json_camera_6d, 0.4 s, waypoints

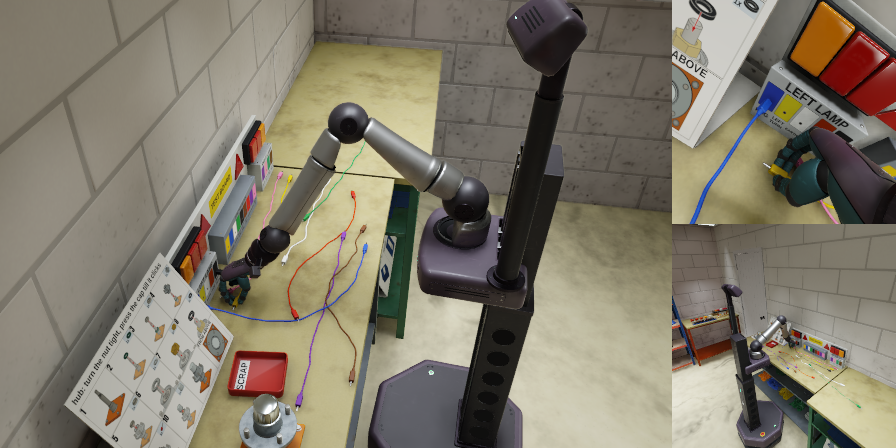R -275 208 1662, -2 84 54, -99 -10 12, 7, tips 15 36 124, 24 58 125, 7 58 124, -10 42 57, -22 41 52. Base. Camera 2070, 0 -78 -62
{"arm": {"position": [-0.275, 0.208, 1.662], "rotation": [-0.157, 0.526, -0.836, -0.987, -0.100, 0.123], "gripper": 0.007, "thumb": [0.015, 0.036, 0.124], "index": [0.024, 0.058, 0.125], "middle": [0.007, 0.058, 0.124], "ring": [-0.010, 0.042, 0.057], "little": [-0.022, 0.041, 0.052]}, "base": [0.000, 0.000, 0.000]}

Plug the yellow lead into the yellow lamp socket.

{"arm": {"position": [-0.273, 0.202, 1.652], "rotation": [-0.218, 0.507, -0.834, -0.976, -0.127, 0.178], "gripper": 0.000, "thumb": [0.017, 0.058, 0.115], "index": [0.022, 0.047, 0.120], "middle": [0.006, 0.048, 0.119], "ring": [-0.010, 0.042, 0.057], "little": [-0.022, 0.042, 0.051]}, "base": [0.000, 0.000, 0.000]}
